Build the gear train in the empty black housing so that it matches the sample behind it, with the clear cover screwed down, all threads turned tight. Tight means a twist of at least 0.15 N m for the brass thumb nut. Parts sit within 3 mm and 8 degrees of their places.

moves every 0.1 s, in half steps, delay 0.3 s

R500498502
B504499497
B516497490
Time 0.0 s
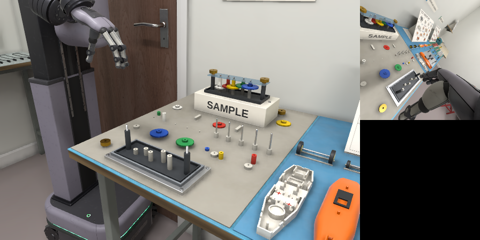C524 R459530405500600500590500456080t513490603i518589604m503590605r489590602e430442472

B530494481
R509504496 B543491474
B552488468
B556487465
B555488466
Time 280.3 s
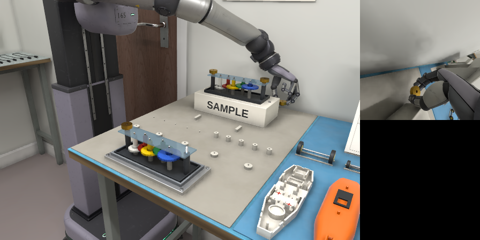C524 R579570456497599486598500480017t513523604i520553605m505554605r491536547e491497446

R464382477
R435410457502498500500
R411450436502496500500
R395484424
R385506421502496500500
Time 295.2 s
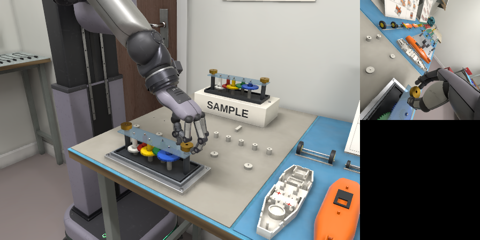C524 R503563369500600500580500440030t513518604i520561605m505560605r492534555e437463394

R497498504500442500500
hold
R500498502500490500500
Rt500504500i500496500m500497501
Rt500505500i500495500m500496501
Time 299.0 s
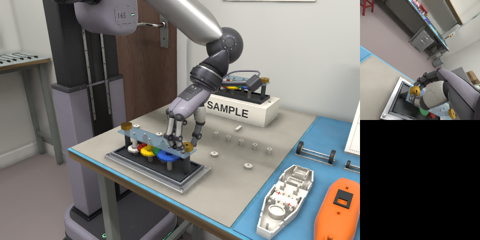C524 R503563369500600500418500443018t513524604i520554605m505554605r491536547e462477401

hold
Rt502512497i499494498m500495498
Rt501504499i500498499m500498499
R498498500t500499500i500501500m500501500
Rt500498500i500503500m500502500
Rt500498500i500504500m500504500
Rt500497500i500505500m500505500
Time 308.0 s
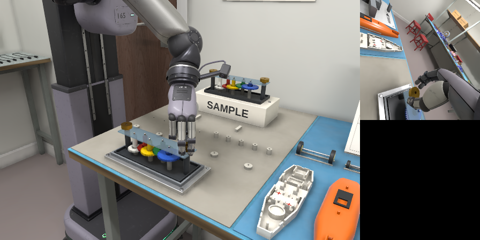C524 R503563368500600500501500400030t513518605i521560605m505561605r492534555e450467397

R497498504500380498500
R498498502500402498500
R498498502500436498500
R500498502500468500500
R500498502
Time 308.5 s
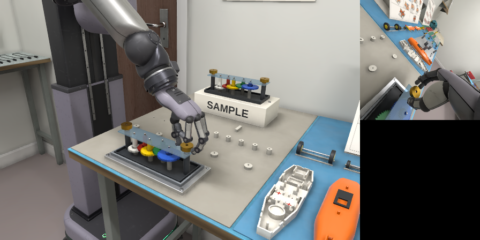C524 R503563369500600500582500443030t513518605i521560605m505561605r492534555e435464393

Rt500505500i499497501m500496500
Ri499496501m500495500
Rt500505500m500495500
Rt500505500i500494500m500495500
Rt500500499i500493500m500499500
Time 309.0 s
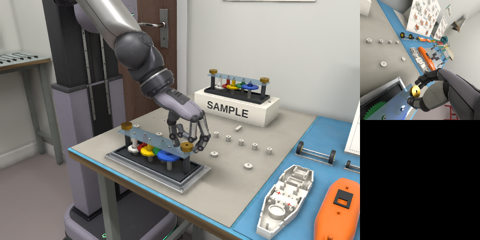C524 R503563369500600500592500461027t513520605i520559605m505559605r492534555e435463394

Ri500495500
Rt501507498i500496498m500497498
Rt501513497i499495498m500494498r500500497
Rt501510498i499497498m500496498
Rt501510498i499495499m500496499
Rt501511497i499494498m500495498r500500498
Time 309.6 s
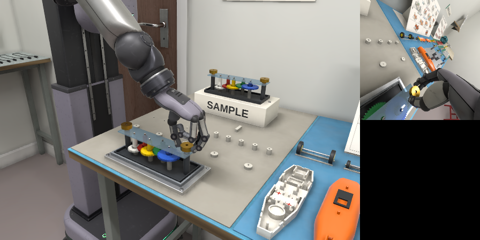C524 R503563369500600500592500461021t513522604i520554606m505556605r492534555e435463394

Rt501512497i499493498r500500498
R502500502500504500500r500500498
R502500502500524500500r500500498
R502500502500550500500r500500498
R502500500500582500500e495516493
R500500500500606500500t503513497m499494498r500501498
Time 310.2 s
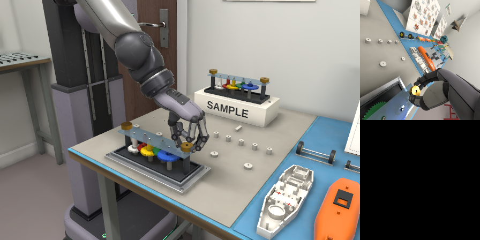C524 R503563369500600500592500460019t512523604i520555605m506555605r492534551e435463394

R500498500500622500500t503515496i499493498
R500498500500626500500t504516496i499492498m499493498
R500498500498628502500t503517495r500501499
R498498500498628502500i498491497e580526520
R498500500498628502500r500501499
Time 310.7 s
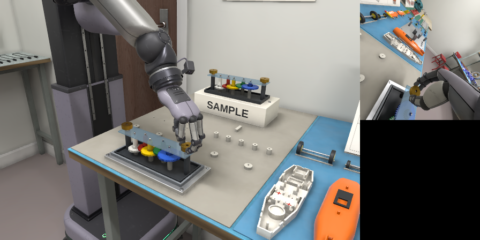C524 R503563369500600501547501412018t512524604i520554605m505554605r492535548e437465393

R498500502500628500500
R500500502500628500500
R500500502500626500500
R497500504500612502500
R498500502500592502500
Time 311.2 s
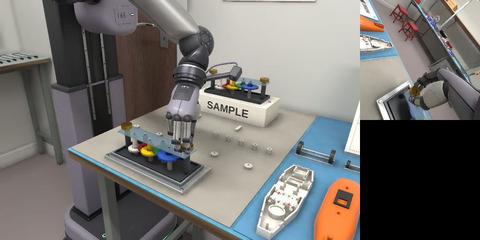C524 R503563369501600500458500409017t512523604i519554605m505553605r492536547e453470397

R498500502500560500500
R498500502500530500500
hold
hold
hold
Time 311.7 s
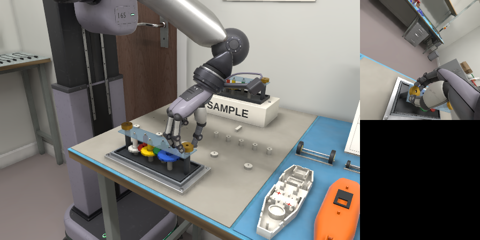C524 R503563369500600500410500456018t512523604i519554605m504553605r492536547e463480401

hold
Rt502513496i499494498m500496498
R498498500t501504499i500498499m500499499
Rt500499500i500501500m500501500
Rt500498500i500502500m500502500
Rt500497500i500504500m500504500
Rt500497500i500505500m500505500
Rt500497500
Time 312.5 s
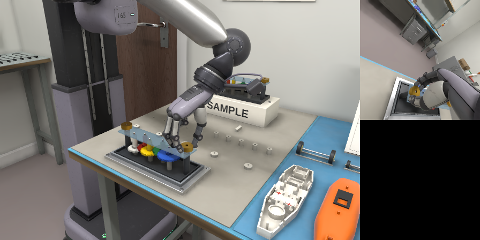C524 R503563369500600500409500458020t512522604i520555605m504554604r492536547e463481401

hold
Rt500499500r500499502
Rm500501500r500499504
R502496502500496500500t501501500m501501501r500499505
R502496502500476500500r500499505
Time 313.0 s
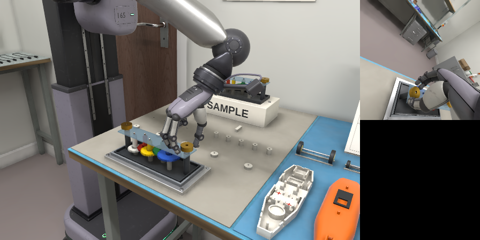C524 R503563369500600500409500458029t512517605i520560605m504559605r492536547e463481401

R502498502500450500500r500499504
R500498502500418500500r500499504
R500498502500394500500
R499496504500380500500
R501496506500376500500
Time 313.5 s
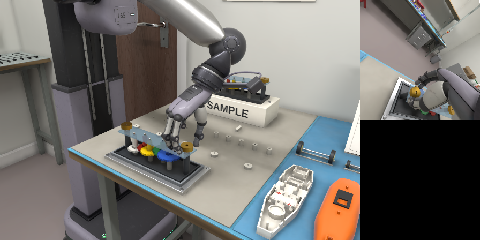C524 R503563369500600500418500443029t513518605i520560605m505560606r492534554e462479401

R501498506500374500500
R501498506500374498500t499500500
R499498506500374498500
R499498506500374500500
R499498506500374500500
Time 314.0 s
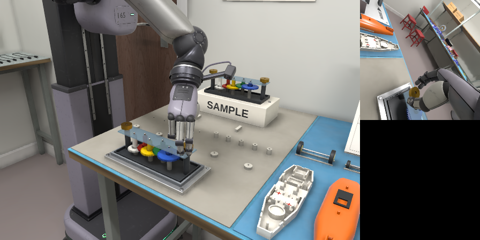C524 R503563368500600500490500400029t513518605i520560605m505560606r492534556e451469397

R501498506500374500500
R499498504500374498500
R500498502500376498500
R498498502500390498500
R499496504500410500500
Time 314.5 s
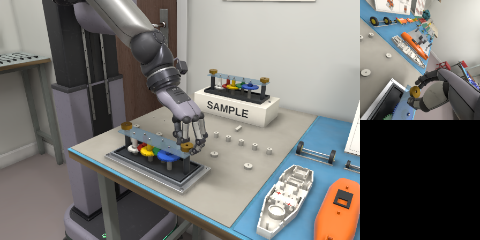C524 R503563369499600500573501432029t512518605i520560605m505560606r492534556e436465393

R497498504500442500500
hold
hold
Rt500505500i500497500m500495500
Ri500496500m500494500
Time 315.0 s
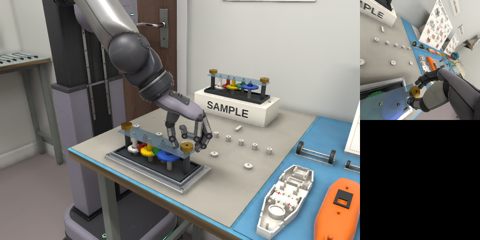C524 R503563369500600500600500493029t512518605i520560605m505560606r492534556e438463394

Rt500505500m500494500
Rt500505500i500496500
Rt500499500i500496500m500500499
Ri500496500
Rt500505499i500499500m500496499
Rt501512497i500497499m500493498r500500498
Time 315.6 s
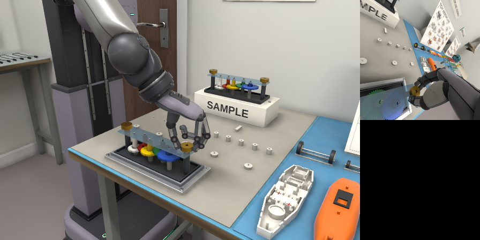C524 R503563369500600500600500494021t512522605i520555605m506556606r492534556e438464394

Rt501515496i499495498m499492498
Rr500500497
Rm499492497
Rr500500498
R500500502500504500500i499495499r500500498
R502500502500526500500r500500498
R502500502500556500500t501514496m500491497r500500498
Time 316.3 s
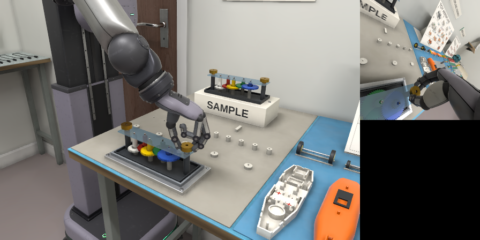C524 R503563369500600500600500494018t512524604i520554605m505555606r492534553e438464394

R502498500500590500500i500494498r500500498
R500498500500614500500t501516495r500500498e470518488
R500498500500630502500t501518495i499493498m500491497r500501498
R498498500500636502500i499494498m500490496
R498500500500638502500r500501499e556518507
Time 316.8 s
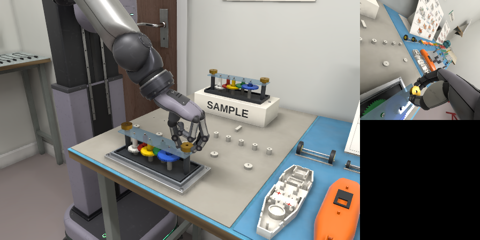C524 R503563369500600500592500461018t512524604i520554605m505554605r492534550e436463394

R498500500498638500500r500501499
R498500500498638500500
R496498501498638502500
R498500502500636502500
R498500502500634502500
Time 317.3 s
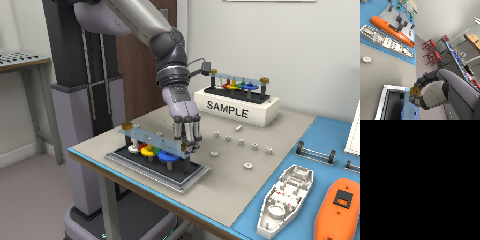C524 R503563369501600501518500402018t512523605i520553605m506554605r492535548e441467394

R497500504500620502500
R497500504500598500500
R497500504500562500500
hold
R497498504500510500500
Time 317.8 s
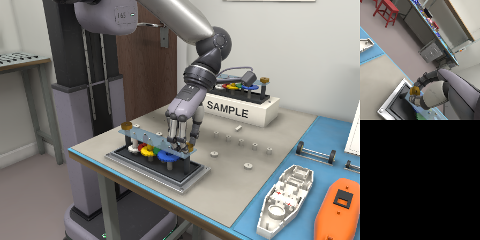C524 R503563369500600500431500428018t512523605i520553605m506554605r492536547e458475399

hold
hold
hold
R498498502t501509497i500498499m499495498
Rt500499500i500499500m500499500
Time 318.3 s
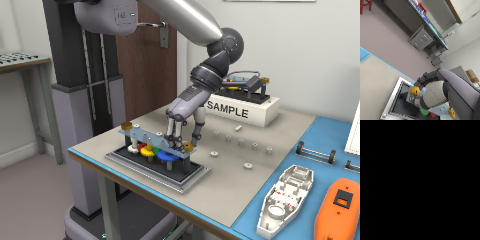C524 R503563369500600500417500444018t512523605i520553605m506554605r492536547e461479400

Rt500498500i500501500m500502500
Rt500498500i500503500m500503500
Rt500497500i500505500m500504500
Rt500496500i500506500m500505500r500499502
Ri500504501r500499504
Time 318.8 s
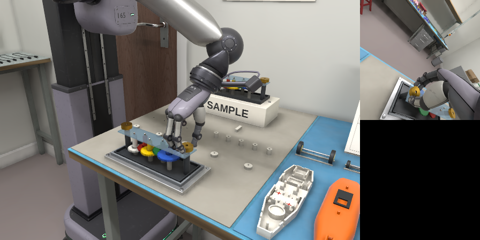C524 R503563369500600500417500444021t512520605i520554605m506555605r492536547e461479400

Rt500499500r500498505
Rr500499505
Rr500500504
Ri500501500r500500503
hold
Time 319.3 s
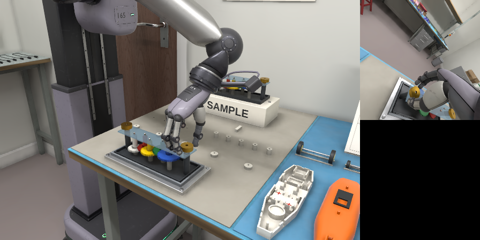C524 R503563369500600500418500443030t512517605i520560605m506561605r492534552e461479400

R502498502500486500500
R502498502500460500500
R500496502500426500500
R500496502500396500500
R499496504498374500500
R501498504500364500500
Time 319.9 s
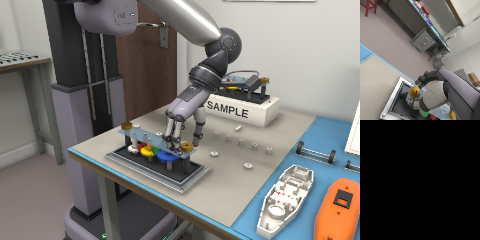C524 R503563369500600500422500437031t512517605i520561606m506561605r492534555e460478400

R501498506500360500500e412468473
R500498508500360500500
R498498508500360500500
R498498508500360500500
R499498506500370500500
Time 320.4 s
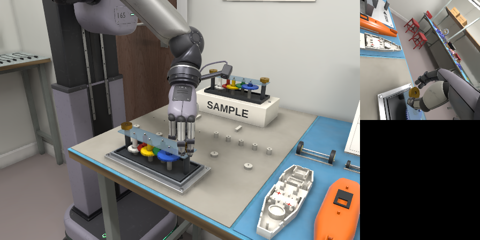C524 R503563368500600500498500400031t512517605i520561606m506561605r492534555e447469395

R499498504500388498500
R500498500500418498500
R500498500500452498500
R500496500
hold
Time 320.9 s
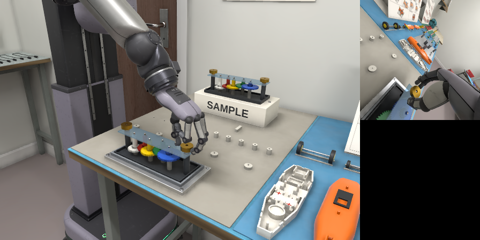C524 R503563370499600500577501436031t512517605i520561606m506561605r492534555e434465393

Rt500506500i500494500m499495500
hold
Rt500506500i500494500m500495500
Rt500506500i500494500m500495500
Rt500501500i500499500m500495500
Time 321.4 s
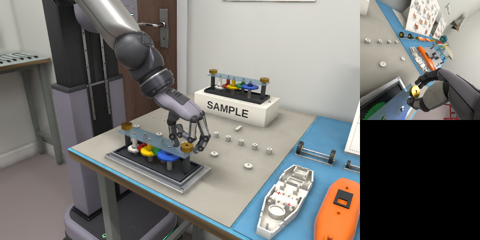C524 R503563369500600500592500460029t512518605i520560606m506560605r492534555e434463393

Rt501505499i499497499m500498499
Rt501512497i499494498m500496498r500500498
Rt502519494i498491497m500493496
Rr500500497
Rt502519494i498490497m500491497
R502500502r500500498
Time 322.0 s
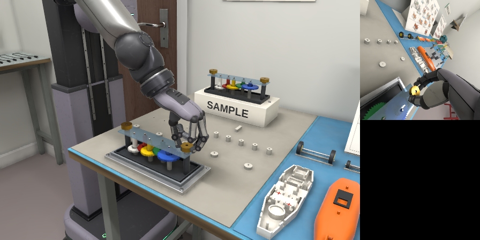C524 R503563369500600500592500460019t512523605i520555606m505555605r492534554e435463393

Rr500500498
R500500502500514500500r500500498
R500500502500536500500
R500500502500566502500r500500498
R500500500500594502500e500526492
R500500500500614500500
R500500500500624500500t504519494r500501499
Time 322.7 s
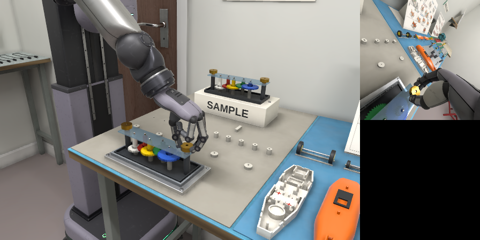C524 R503563369500600500588500453018t511524605i520554605m506554605r492534550e434464393

R500500500498626500500
R500500500498626502500
R500500500500626502500
R498500502500626502500r500501499
R498500502500626500500
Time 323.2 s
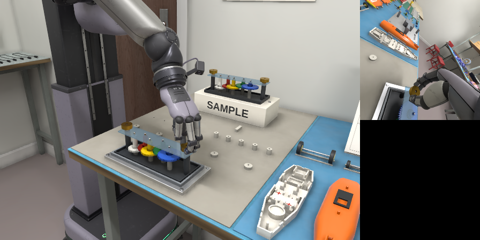C524 R503563369500600501538501408017t511524605i520554605m506554605r492534548e440468393

R498500502500626502500
R500500502500618502500
R500500502500602500500
R500500502500576500500
R498500502
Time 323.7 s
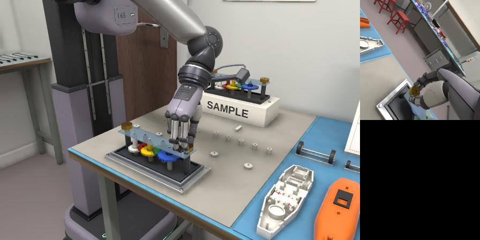C524 R503563369500600500442500418017t512523605i520554605m506554605r492536547e456474398

R498500502500518500500
hold
hold
hold
Rt502510498i500495499m499496499
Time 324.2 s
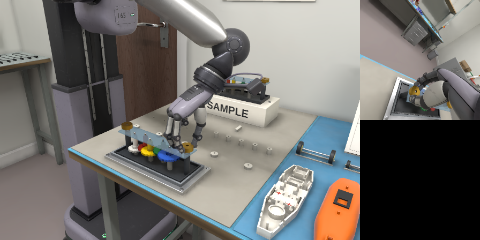C524 R503563369500600500410500456018t512523605i520554605m506554605r492536547e462482401

Rt499500500i500499500m500499500
Rt500498500i500502500m500502500
Rt500498500i499503500m501503500
Rt500497500i500504500m500505500
Rt501496499i500506500m500506500r500499502
Ri500504500r500499504
Rt501499500r500498505
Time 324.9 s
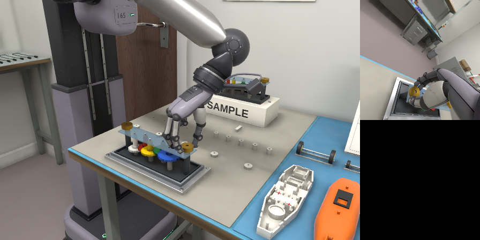C524 R503563369500600500410500457023t511520605i520556606m506556605r492536547e462482401

Rr500499505
Rt500501500r500500504
Rr500500503
hold
R500496502500488500500
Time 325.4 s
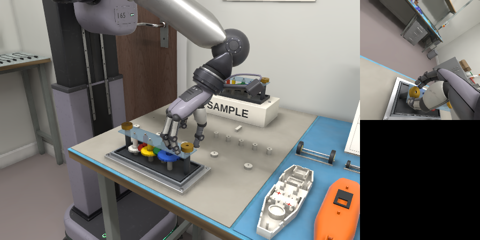C524 R503563369500600500410500457031t512517605i520560606m506561605r492534553e462482401

R502496502500464500500
R502496502498434500500
R502498502498406500500
R499498504500386500500
R499498504500376500500e434454475
R501498506500374500500
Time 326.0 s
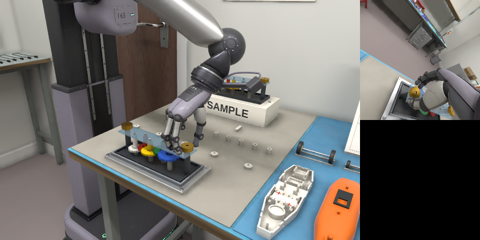C524 R503563369500600500419500442030t512518605i520560606m506561605r492534555e461479400

R501498506500374500500
R501498506500374500500
R501498506500374500500e413488477
R501498506500374500500
R499498506500374498500
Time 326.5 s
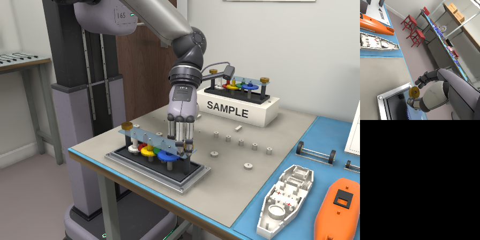C524 R503563368500600500492500400030t512518605i520560606m506561605r492534555e448470395

R499498504500374498500
R499498504500374498500
R500496502498382498500
R500494502500398500500
R498496502500426500500
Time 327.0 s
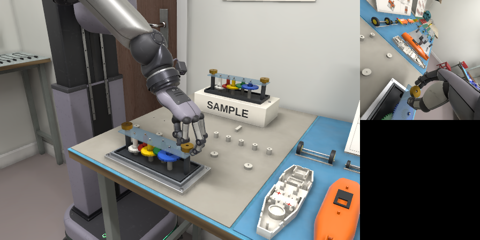C524 R503563369500600500574501433030t512518605i520560606m506561605r492534555e433467392

R497496504502458500500
hold
R500498502
Rt500505500i500494500m500494500
hold
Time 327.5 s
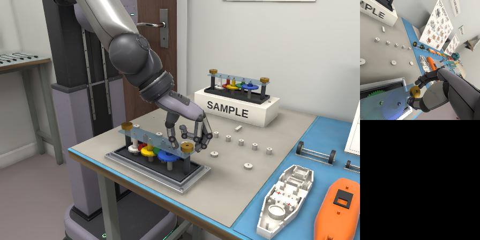C524 R503563369500600500600500493030t512518605i520560606m506561605r492534555e439463395

Rt500505500i500494500
Rt500505500i500494500m500499500
Rt500504500i500499500
Rt500503499i500497499m499497499
Rt501509498i499494498m499493498r500500499
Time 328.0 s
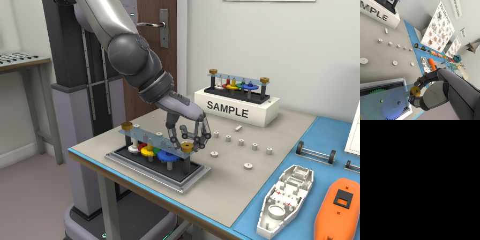C524 R503563369500600501600500496021t512522605i520555606m506557606r492534555e440463395

Rt501514495i499491497m499490496r500500497
Rt502516495i498490497m500490496
R500498502t502517494i498490497m500490496
Rt501516495r500500498
Rr500500498
R500500502498514500500r500500498
R500500502498540500500
R502500500500572500500i499491497r500500498
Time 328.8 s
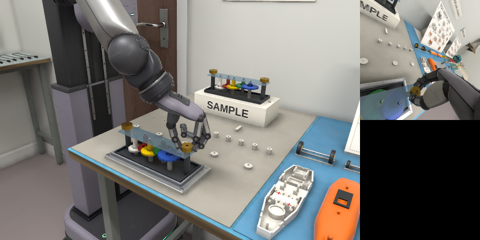C524 R503563369500600501600500495017t513524604i520553605m505555605r492534552e440463395

R500500500500602500500
R500500500500622500500
R498498500500632500500r500501499
R498498500500636500500
R498498500500638500500
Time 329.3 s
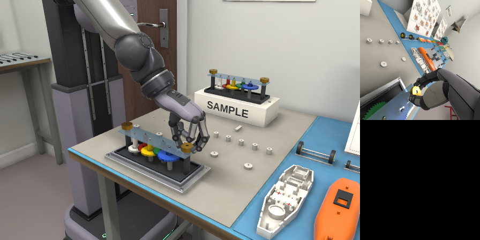C524 R503563369500600500589500454017t512524604i520552605m506555605r492534549e435464393

R498498500500638502500t502517495m499491497r500501499
R496498499498638502500
R496500501498638502500e589536524
R497500504500636502500
R497500504500626502500
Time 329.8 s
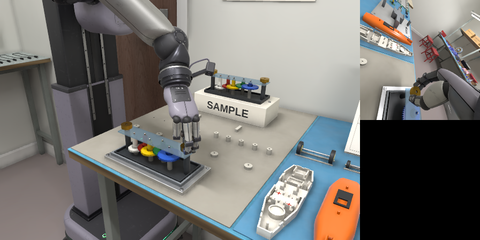C524 R503563369501600501510501401017t512524604i520552605m505555605r492535548e440470393

R497500506500610502500
R497500506500580502500
R497500506500546500500
R497498504
hold
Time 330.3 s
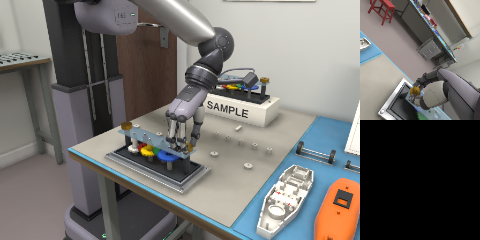C524 R503563369500600500428500431017t513523604i520552605m505554605r492535547e457478398

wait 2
Rt500509498i499496499m500496499
Rt500499500i500499500m500499500
Rt500498500i500502500m500501500
Rt500498500i500503500m500503500
R500498502t500497500i500504500m500504500
Rt500496500i500507500m500505500r500499502
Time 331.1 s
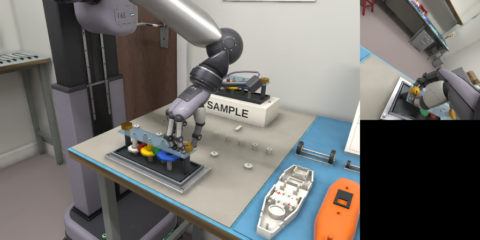C524 R503563369500600500419500442018t513522605i520552605m505554606r492535547e459481399

Rm500504500r500499504
Rt499499500r500499505
Rr500499505
Rr500499504
Rr500500503
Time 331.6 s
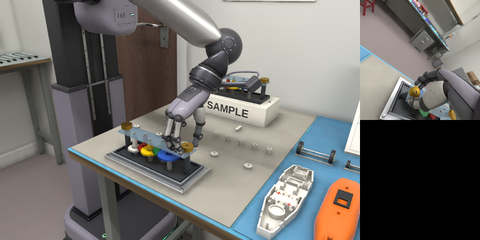C524 R503563369500600500419500441029t513517605i520559605m505559606r492535549e459481399

hold
R500498502500486500500
R500498502500460500500
R500496502500428500500
R502496502500398500500
